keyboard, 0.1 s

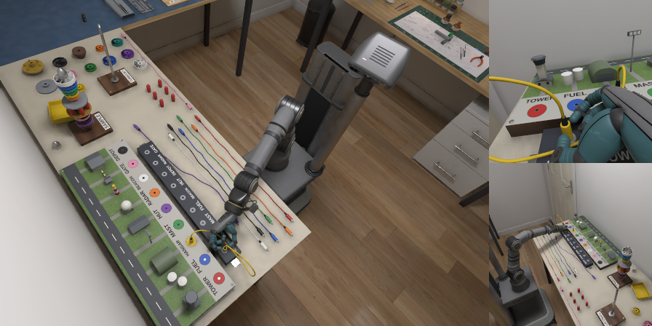R 64 945 281, 25 60 -76, -95 1 -31, 10, tips 14 24 91, 14 55 91, 6 36 61. Base. Camera 987, 11 84 53, 99 -13 0

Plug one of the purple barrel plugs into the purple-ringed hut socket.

> a2 r7 w6 z2 index 1 -1 0
